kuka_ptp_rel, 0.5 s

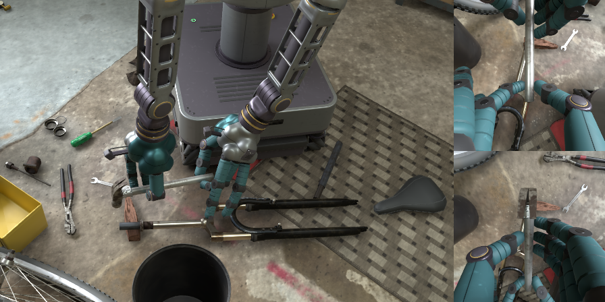R joints 16 96 -25 78 56 0 102, 521 -393 237, -1 -9 -100, -98 -17 2, 16, tips 0 -25 231, 37 20 234, 0 20 234, -37 19 235. L joints -7 116 -7 67 118 20 -99, 495 -227 216, 7 -53 -84, -99 -16 1, 15, tips 0 23 231, 37 -139 226, 0 -20 234, -37 -124 232. Torso joints 16. Camera 1372 -420 1402, -62 18 -76, 20 98 7

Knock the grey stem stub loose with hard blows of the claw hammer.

R: PTP_REL {A1 -1.43, A2 -0.18, A3 0.17, A4 1.58, A5 -0.13, A6 -2.68, A7 1.24}
R: GRIP(1.2)
L: PTP_REL {A1 1.45, A2 0.47, A3 0.05, A4 -0.48, A5 -1.51, A6 1.69, A7 0.25}
L: GRIP(0.2)
